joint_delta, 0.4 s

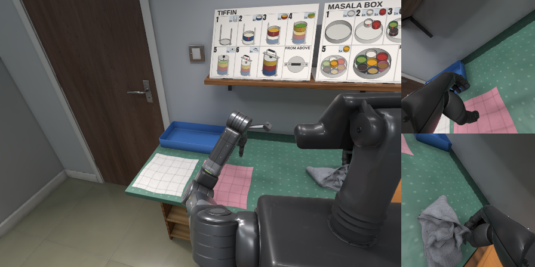R joints 73 62 -66 101 71 -58 15, 549 -292 852, 0 0 -100, 92 39 0, 0, tips 14 39 125, 23 51 126, 3 47 125, -12 47 122, -28 49 110. L joints 57 18 -25 108 23 -111 31, 550 158 932, 0 0 -100, -100 0 0, 60, tips 15 -9 124, 21 -84 126, 4 -84 125, -12 -85 122, -28 -87 109. Torso joints 215. Base. Camera -196 194 1509, 82 15 -55, 14 -99 -7

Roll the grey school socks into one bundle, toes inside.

R539453526426653451249500t504526488i497484492m501493496r500500500l500500500 L500500500500500500500499t500500500i500500500m500500500l500500500 B500500500
